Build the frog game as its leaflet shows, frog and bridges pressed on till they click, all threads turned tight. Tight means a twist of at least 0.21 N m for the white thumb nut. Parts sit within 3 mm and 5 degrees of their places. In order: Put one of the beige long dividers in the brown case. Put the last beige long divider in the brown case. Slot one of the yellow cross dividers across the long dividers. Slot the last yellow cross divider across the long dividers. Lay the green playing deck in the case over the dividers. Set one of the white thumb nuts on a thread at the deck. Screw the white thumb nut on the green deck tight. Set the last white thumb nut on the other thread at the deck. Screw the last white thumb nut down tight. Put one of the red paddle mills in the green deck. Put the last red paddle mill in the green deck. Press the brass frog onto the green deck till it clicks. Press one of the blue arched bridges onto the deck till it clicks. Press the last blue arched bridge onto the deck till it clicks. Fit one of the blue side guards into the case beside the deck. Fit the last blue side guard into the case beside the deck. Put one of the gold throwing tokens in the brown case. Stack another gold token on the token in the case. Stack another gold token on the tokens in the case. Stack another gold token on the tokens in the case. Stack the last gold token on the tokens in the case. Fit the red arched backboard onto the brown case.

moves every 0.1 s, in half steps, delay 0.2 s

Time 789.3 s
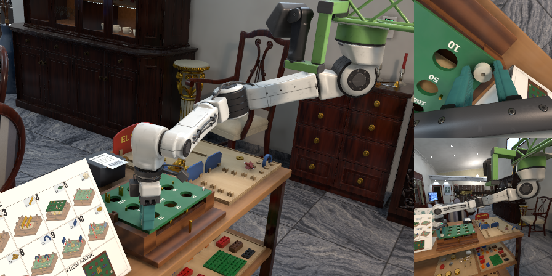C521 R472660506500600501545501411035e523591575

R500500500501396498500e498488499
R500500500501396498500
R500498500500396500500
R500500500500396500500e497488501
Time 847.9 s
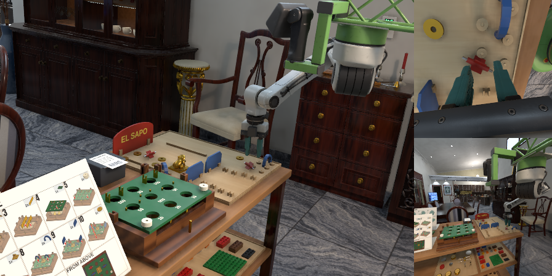C521 R555666654506600498596494472034e622563675

R498498499498464496500
R497498498500464496500
R497498498500464496500
R497500498500462496500
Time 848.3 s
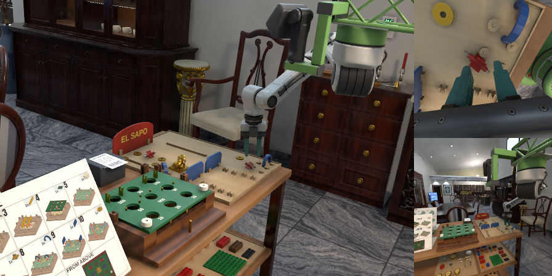C521 R554666654509600499600491499034e618560675

R497502501499462497500e478488499
R496504500501464498500
R497504498502464497500
R498512496500466496500
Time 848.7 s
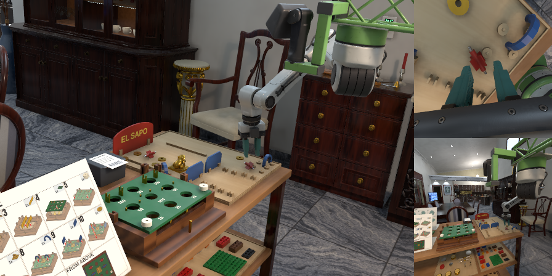C521 R554666654512599502595488527034e613558675

R498516499501472498500
R497512501500484500500
R500504500500494500500
hold
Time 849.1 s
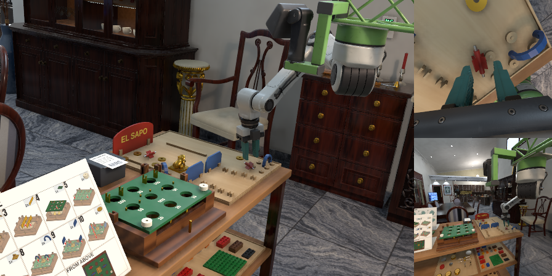C521 R553669653513599505587486548034e610559675

hold
R498502499496500511500
R497508498490500522500
R501518498492500518500
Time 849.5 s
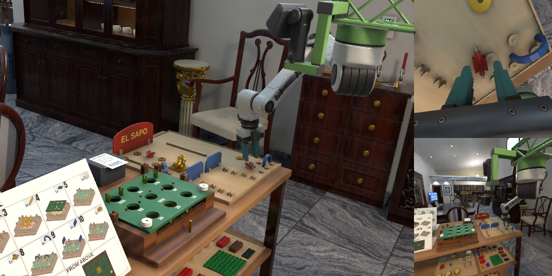C521 R553669653512599505586487549034e612560675

R500526500496500511500
R498526499
R500522500
R500512500
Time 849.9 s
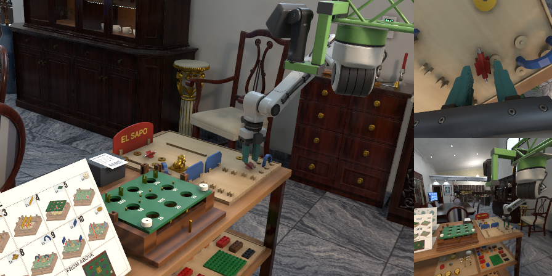C521 R552674653500600500587500550034e619565675

hold
hold
R500500500500500500476
hold
hold
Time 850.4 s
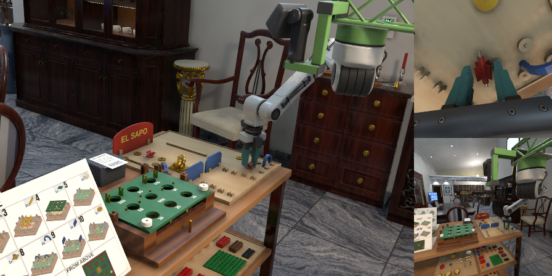C521 R552676653500600500587500550034e619567675

hold
hold
hold
hold
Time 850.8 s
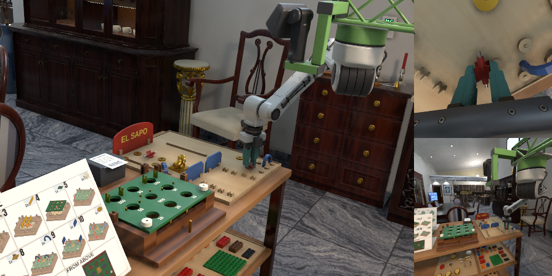C521 R552676653500600500587500550023e619567675

hold
R499472497
R497444494500502500500
R481434477500506500500e485448498
R462438458498512499500e460458498
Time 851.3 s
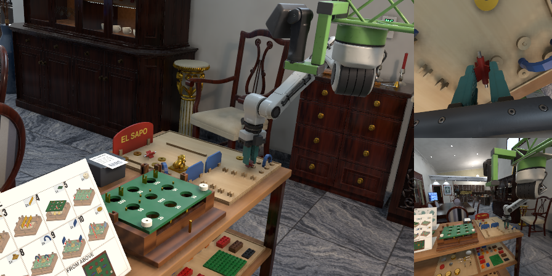C521 R552670652500600501587500549022e619562675

R444448440498516499500
R437460429500518500500
R431470423500520500500
R429476422500520500500
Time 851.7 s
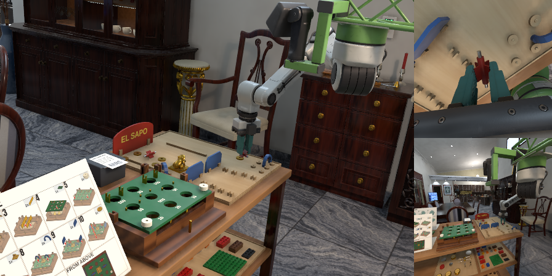C521 R541659641500600500592500539022e608557675

R430482421500520500500e408510484
R430484421500522500500e405508477
R428484420500522500500
R427486421500520500500
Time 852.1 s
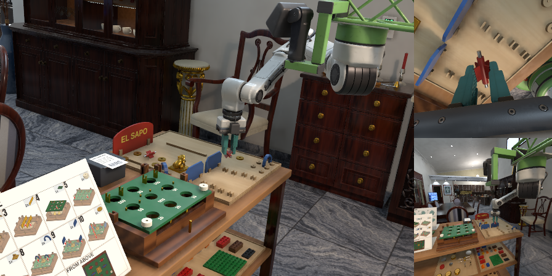C521 R525654624500600500597500524022e588560672

R427486421499520502500
R430484421499520502500e415508456
R430484421500520500500e413504447
R429484422500522500500e416504442
